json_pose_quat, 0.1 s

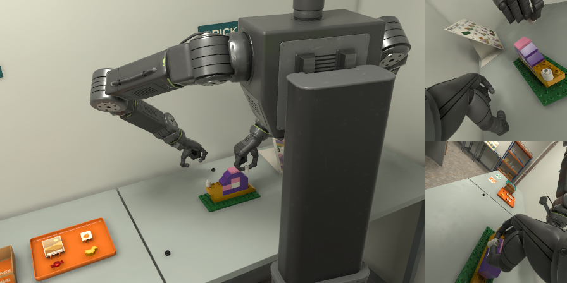R 309 54 125, -4 2 -100, -15 99 3, 5, tips 14 25 90, 16 49 92, 5 38 53, -9 36 47, -18 35 43. L 443 199 93, 0 0 -100, -35 94 0, 25, tips 14 -14 91, 14 -66 91, 5 -37 62, -8 -34 56, -18 -33 50. Base. Camera -761 405 817, 86 -20 -46, -24 -97 -3
{"right": {"position": [0.309, 0.054, 0.125], "rotation": [0.017, 0.075, -0.997, -0.012], "gripper": 0.005, "thumb": [0.014, 0.025, 0.090], "index": [0.016, 0.049, 0.092], "middle": [0.005, 0.038, 0.053], "ring": [-0.009, 0.036, 0.047], "little": [-0.018, 0.035, 0.043]}, "left": {"position": [0.443, 0.199, 0.093], "rotation": [0.002, -0.177, 0.984, 0.000], "gripper": 0.025, "thumb": [0.014, -0.014, 0.091], "index": [0.014, -0.066, 0.091], "middle": [0.005, -0.037, 0.062], "ring": [-0.008, -0.034, 0.056], "little": [-0.018, -0.033, 0.050]}, "base": [0.000, 0.000, 0.000]}

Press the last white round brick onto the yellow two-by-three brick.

{"right": {"position": [0.313, 0.123, 0.124], "rotation": [0.005, 0.083, -0.997, -0.002], "gripper": 0.000, "thumb": [0.015, 0.032, 0.087], "index": [0.017, 0.040, 0.087], "ring": [-0.009, 0.035, 0.047], "little": [-0.018, 0.035, 0.044]}, "left": {"thumb": [0.014, -0.013, 0.091], "index": [0.014, -0.065, 0.091]}}
